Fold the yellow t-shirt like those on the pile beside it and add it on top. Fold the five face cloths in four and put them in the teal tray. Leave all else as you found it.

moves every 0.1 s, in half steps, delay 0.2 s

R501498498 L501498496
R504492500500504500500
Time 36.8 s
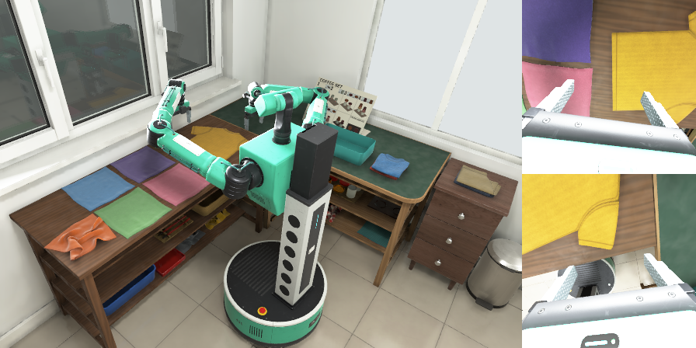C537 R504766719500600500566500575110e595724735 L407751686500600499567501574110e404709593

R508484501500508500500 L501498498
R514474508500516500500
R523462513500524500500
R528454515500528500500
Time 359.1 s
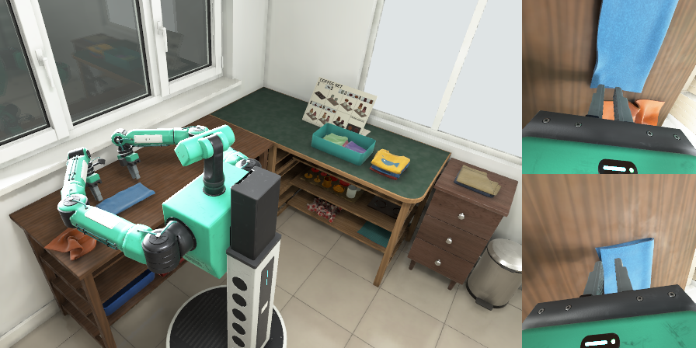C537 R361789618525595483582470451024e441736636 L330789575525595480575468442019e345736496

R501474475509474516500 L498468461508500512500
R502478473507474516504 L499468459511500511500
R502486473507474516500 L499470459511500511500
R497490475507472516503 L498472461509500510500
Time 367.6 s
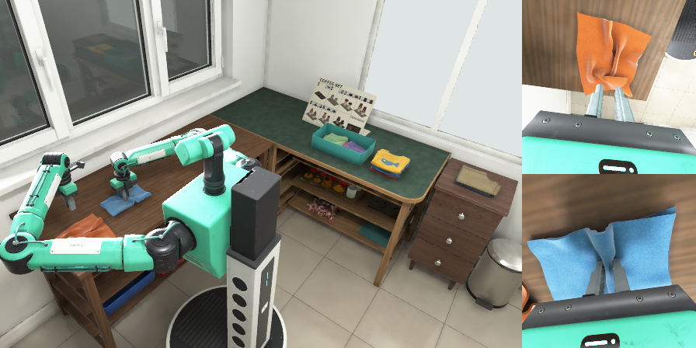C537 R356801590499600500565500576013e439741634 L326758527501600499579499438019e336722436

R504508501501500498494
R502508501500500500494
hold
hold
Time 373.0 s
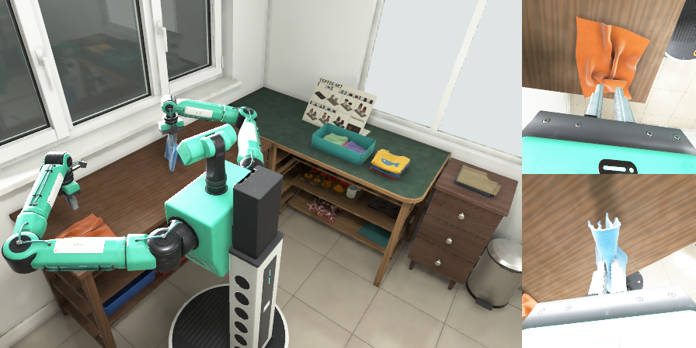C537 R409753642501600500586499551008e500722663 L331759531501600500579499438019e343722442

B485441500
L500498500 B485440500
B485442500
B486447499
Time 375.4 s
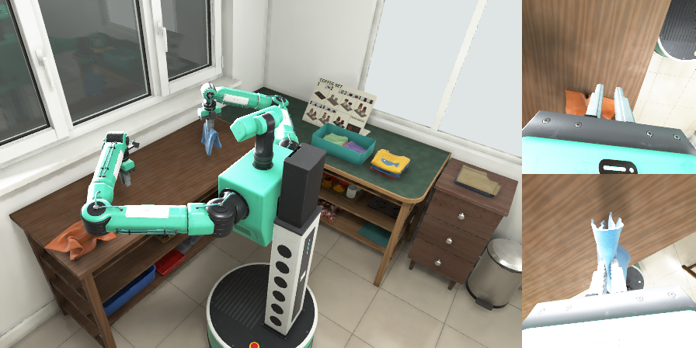C537 R446753679500600500586500551008e535722696 L369759568500600499579499438019e378722476

hold
hold
hold
hold
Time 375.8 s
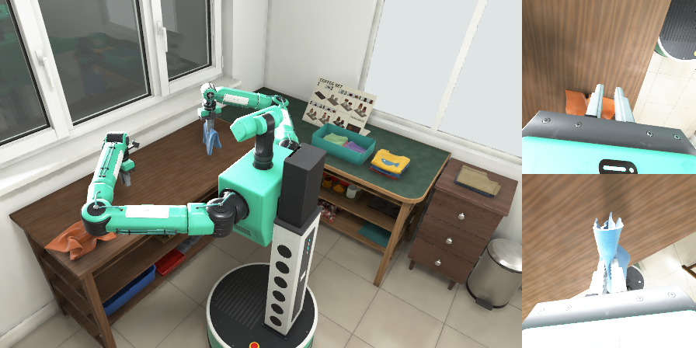C537 R446753679500600500586500551008e535722696 L369759568500600499579499438019e378722476

hold
hold
hold
hold
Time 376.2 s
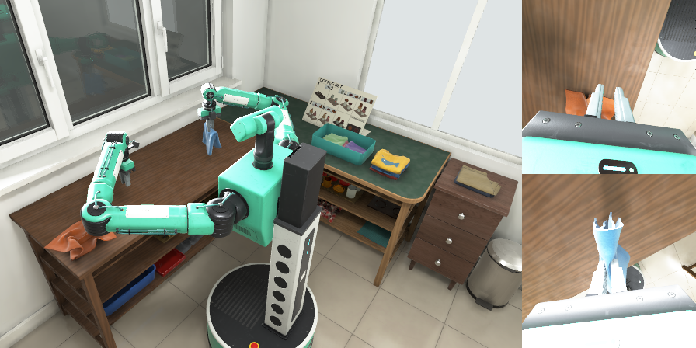C537 R446753679500600500586500551008e535722696 L369759568500600499579499438019e378722476

hold
hold
hold
hold
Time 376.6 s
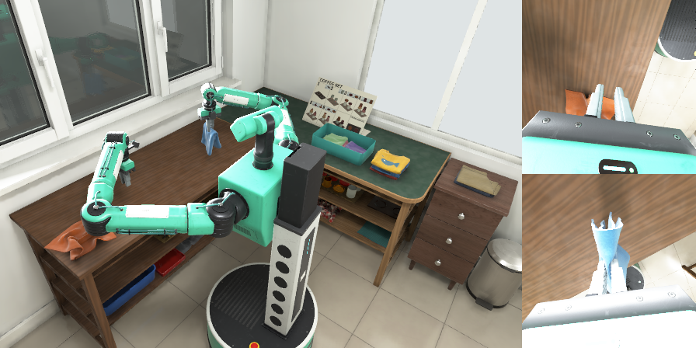C537 R446753679500600500586500551008e535722696 L369759568500600499579499438019e378722476

hold
hold
hold
hold
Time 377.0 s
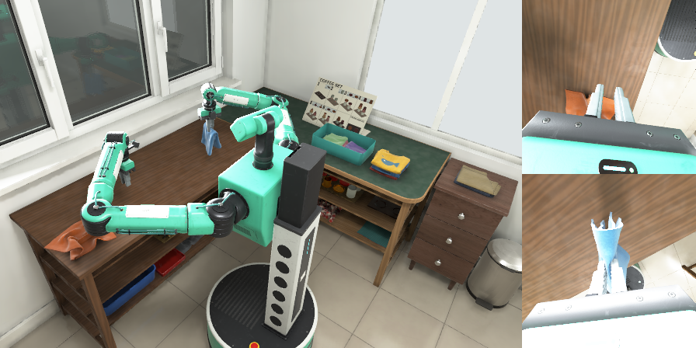C537 R446753679500600500586500551008e535722696 L369759568500600499579499438019e378722476

hold
R512498507500504500500
R525498518500506500500
R543496534500510500500
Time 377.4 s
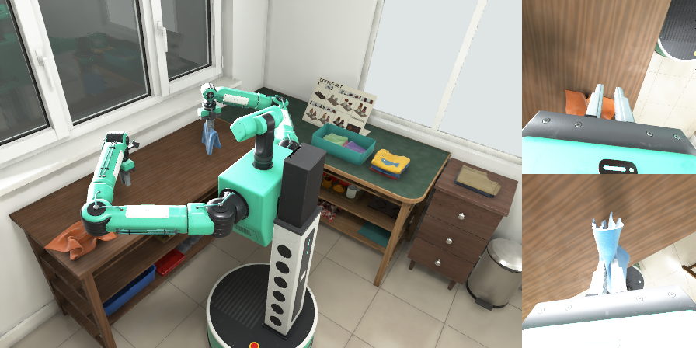C537 R447753679500600500586500551008e536722697 L369759568500600499579499438019e378722476

R556496543500514500500
R563496546500516500500
R565496547501516498500
R567496548501516498500
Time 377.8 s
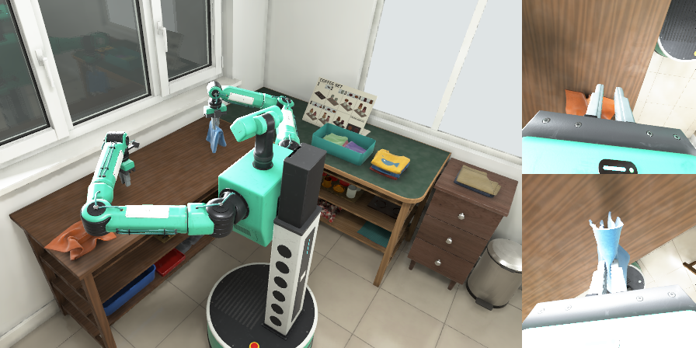C537 R456753687500600499590500543008e548724697 L369759568500600499579499438019e378722476

R568498546500516500500
R569496544500516500500
R569496542500516500500
R570496540503516499500
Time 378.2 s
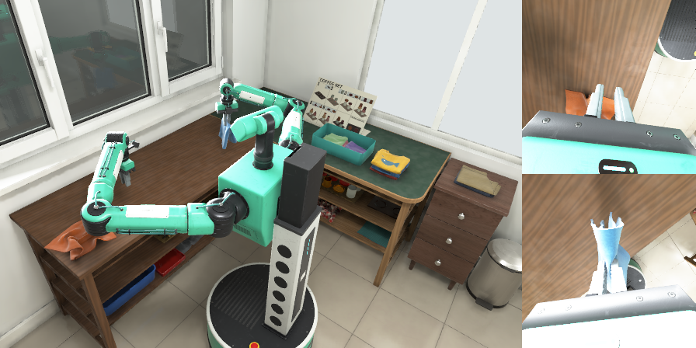C537 R473753699500600499595500531008e562726695 L369759568500600499579499438019e378722476

R571498539503516499500
R570496536501516498500
R570496534500516500500
R570496534500516500500
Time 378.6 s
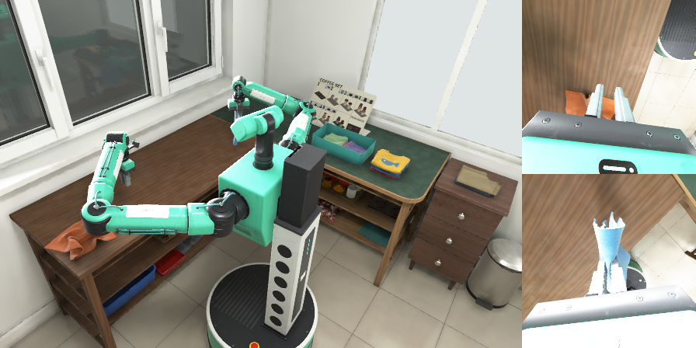C537 R486753707500600500598500521008e575728692 L369759568500600499579499438019e378722476

R571498532501516498500
R569498531501516498500
R570496530500516500500
R570496530500516500500
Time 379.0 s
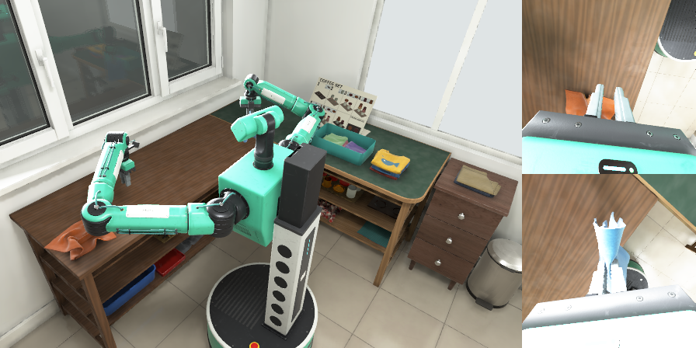C537 R501753715500600500600500510008e587729688 L369758568500600499579499438019e378722476

R571498528501516498500
R570498525501516496500
R572496524500514496500
R576496521500514496500
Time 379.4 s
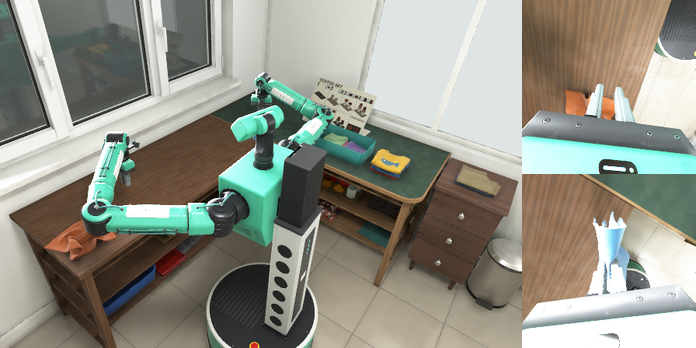C537 R516752721500600500600500498008e596731682 L369758568500600499579499438019e378722476

R576498519500514494500e531508482
R577498517498514493500e529508481
R578496515498514493500e528502479
R580496514498512493500e534490475 Le500498500
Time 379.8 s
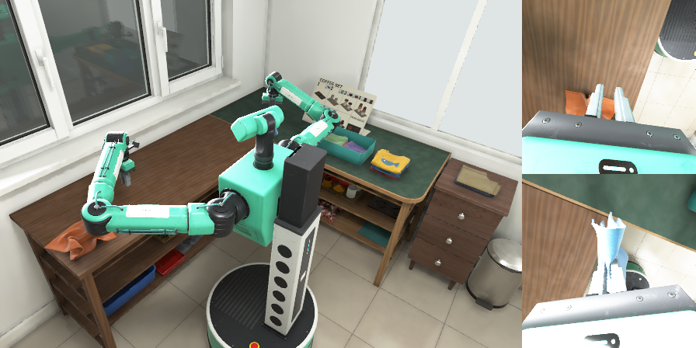C537 R533752726504600499599496488008e604732677 L369759568500600499579499438019e378722476

R583498513498512493500e533486470
R583498509500514494500e533488470
R583496507500514494500e531488471
R583496507498514493500e532484467
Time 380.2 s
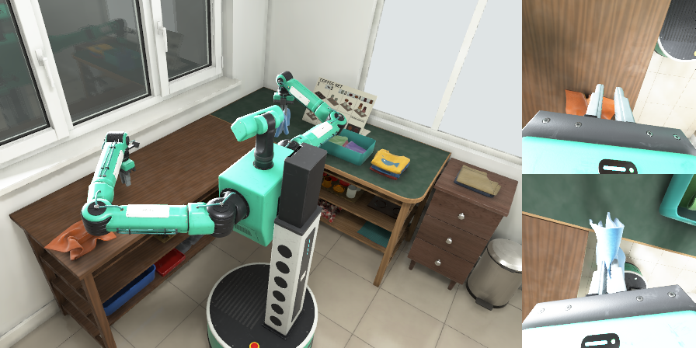C537 R550752730508600497597492479008e612730671 L369759568500600499579499438019e378722476

R584496505498514495500e530470467
R585496503498512493500e532462461
R584496501500512494500e527454463
R584496499500514494500e527450459
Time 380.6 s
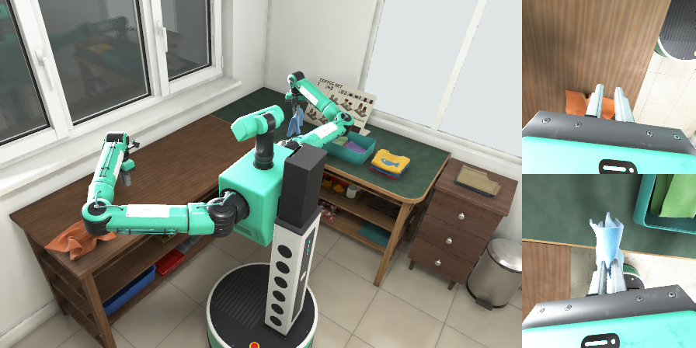C537 R569752732511599495594488469008e619724663 L369759568500600499579499438019e378722476

R585496497498514493500e519442462
R583496496498514493500e515440463
R579496495500514496500e509438465
R578496492500512496500e505438465
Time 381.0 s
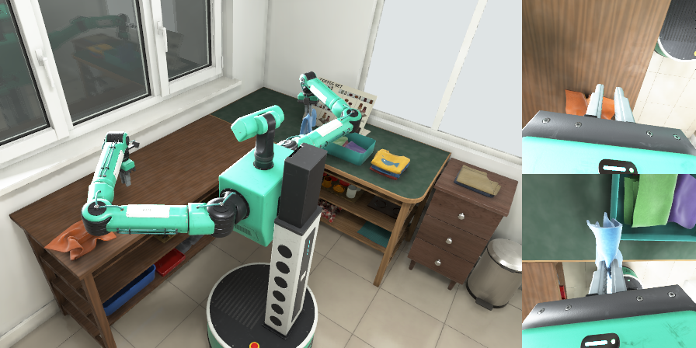C537 R587752732515599492590483461008e624712654 L369759568500600499579499438019e378722476

R579496490498512493500e499440470
R579496490497512490500e498458478
R580496488495508490500
R582498487494506489500
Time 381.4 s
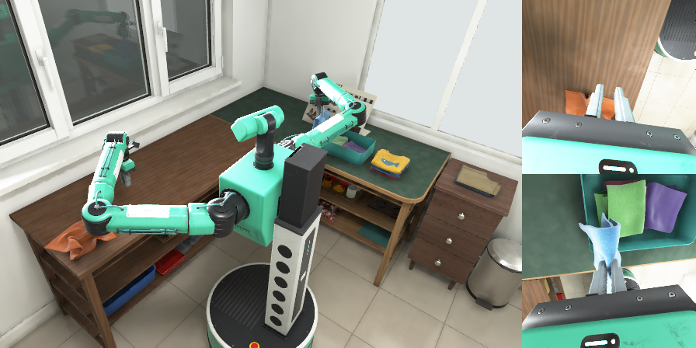C537 R604752731518598489586479453008e624700647 L369759568500600499579499438019e378722477

R586500484494508489500
R586500482494508487500
R585502480494506487500
R582502476492506488500
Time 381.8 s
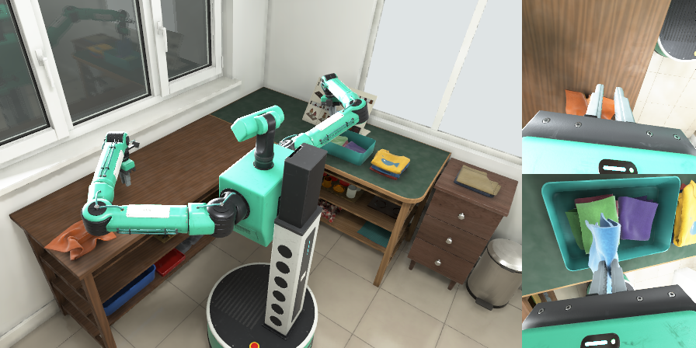C537 R622753728525596484581471449008e625697644 L369758568500600499579499438019e378722477

R579502473492506488500e505502493
R575504467494506487500
R572506464494506487500
R570508459491504486500
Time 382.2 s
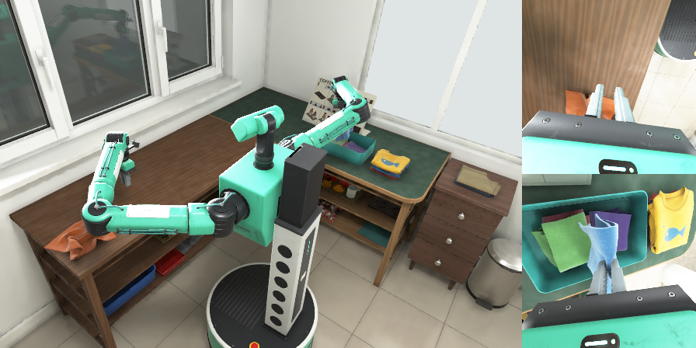C537 R640754723531592478576461448008e626697641 L369759568500600499579499438019e378722477

R564514456489502485500
R560520457489502485500
R555522459491500486500
R541518467492500488500
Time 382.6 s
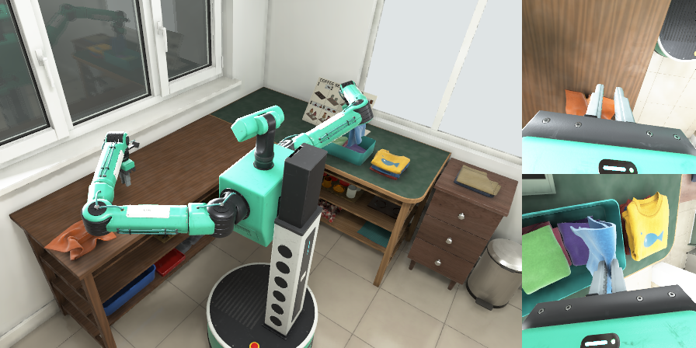C537 R655757715540587471570451449008e627695638 L369759568500600499579499438019e378722477

R525512475495500491500
R511504487498500495500e503504497
hold
hold
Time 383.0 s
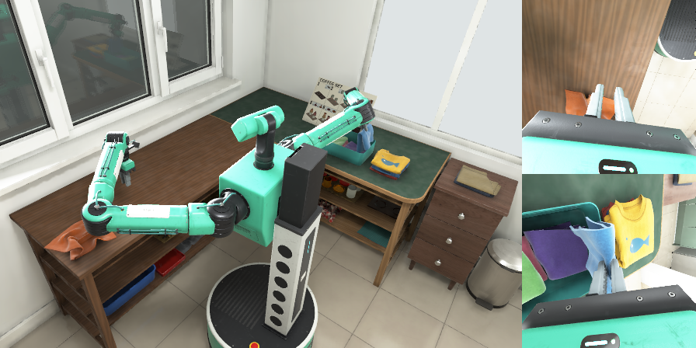C537 R662761709546582467566443452008e628695636 L369759568500600499579499438019e378722477

hold
R501498498498500499500
hold
hold
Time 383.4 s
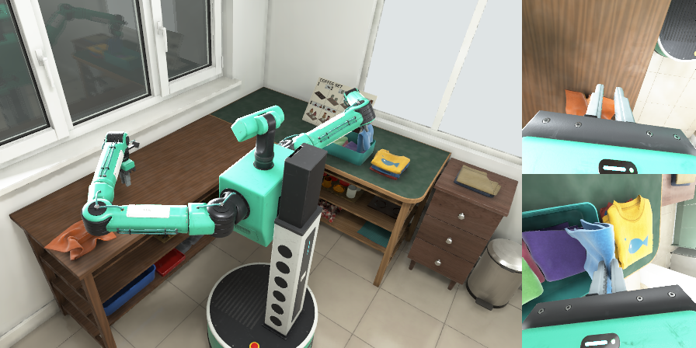C537 R662761709546582467566443451008e628695636 L369759568500600499579499438019e378722477

hold
hold
hold
hold
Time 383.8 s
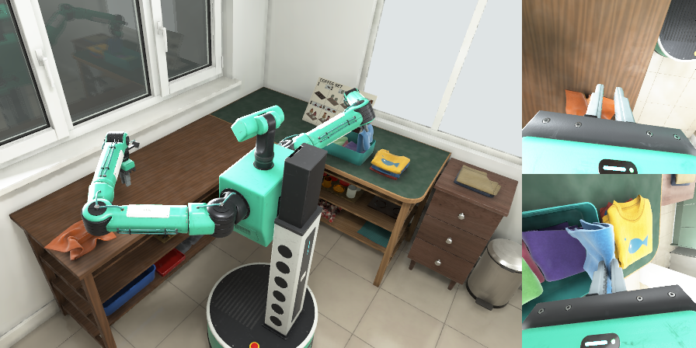C537 R662761709546582466566443452008e628695636 L369759568500600499579499438019e378722477

hold
hold
hold
hold
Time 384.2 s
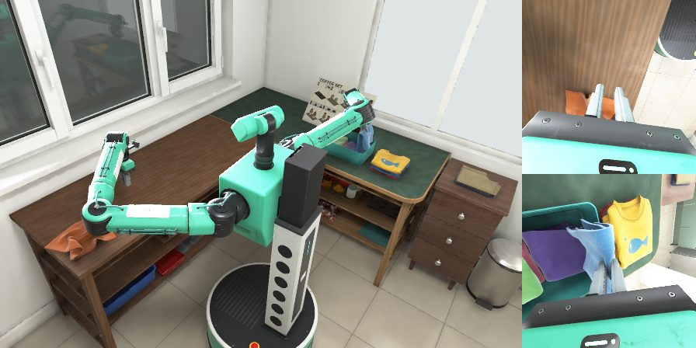C537 R662761709546582466566443452008e628695636 L369759568500600499579499438019e378722477

hold
hold
hold
hold
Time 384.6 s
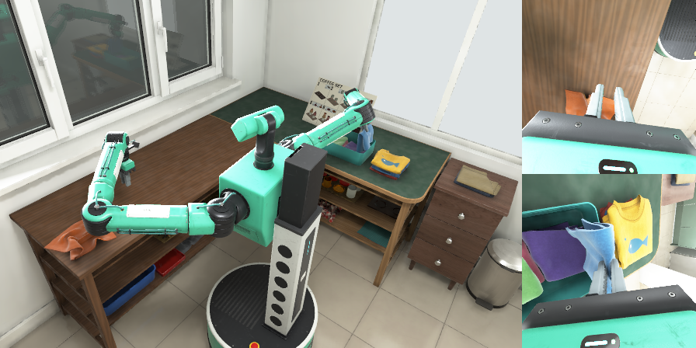C537 R662761709546582466566443452008e628695636 L369759568500600499579499438019e378722477

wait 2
R501504496
R501512496
R501520496
R504524495499500497500
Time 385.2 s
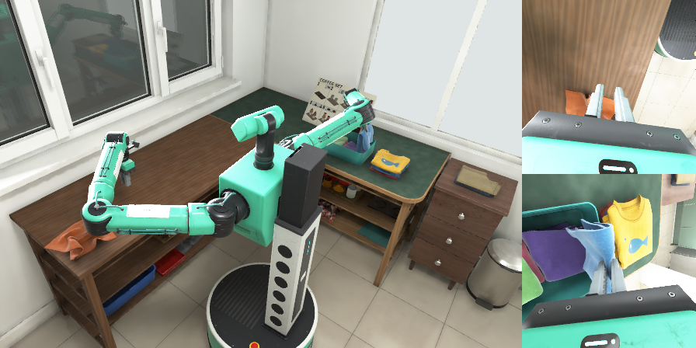C537 R663762709546582466566443452008e628696637 L369759568500600499579499438019e378722477

R509524493
R513522490
R519518484
R523516481
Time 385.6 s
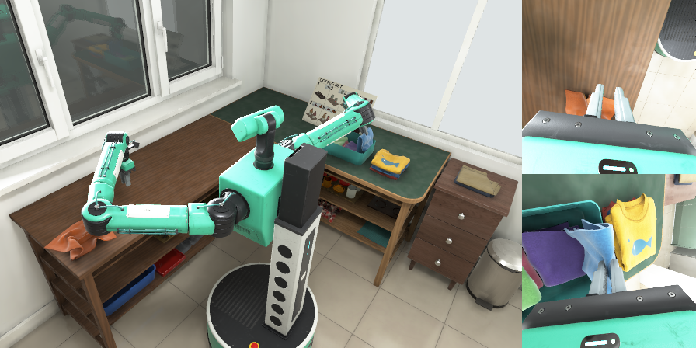C537 R664768708547581466566442452008e629697637 L369759568500600499579499438019e378722477

R519518484
R507522492
R495518502
R486510509e500514511
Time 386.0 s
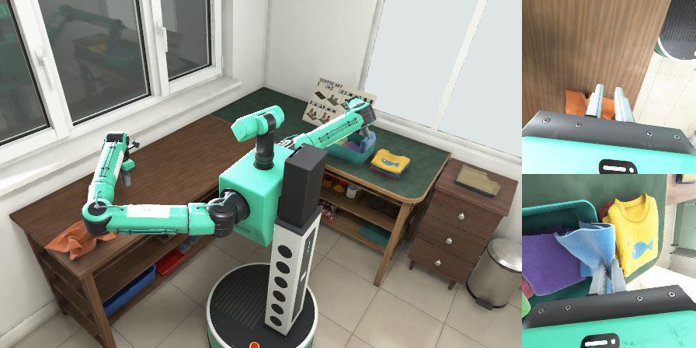C537 R668772705547581466566442452008e630699636 L369758568500600499579499438019e378722477

R477504515e497510514
R474502518
R472500517
R474502516
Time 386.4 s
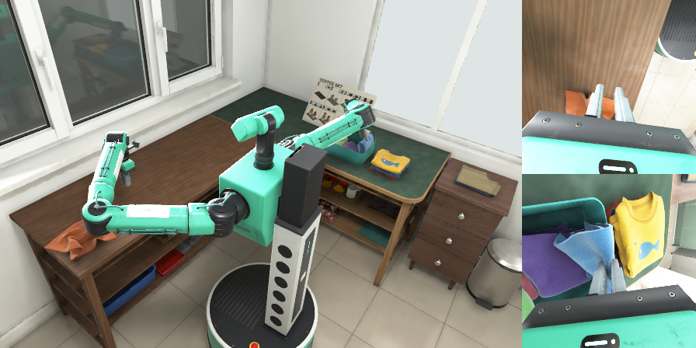C537 R664775708547582466566442452008e629700639 L369758568500600499579499438019e378722477

R474504516
R474506516
R476510516
R479510515
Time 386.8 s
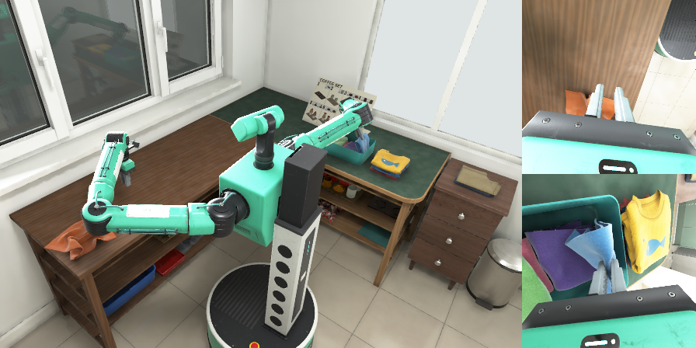C537 R658776712547581466566442452008e627701643 L369759568500600499579499438019e378722477

R480512514
R481512510e497514514
R486510508
R492506503
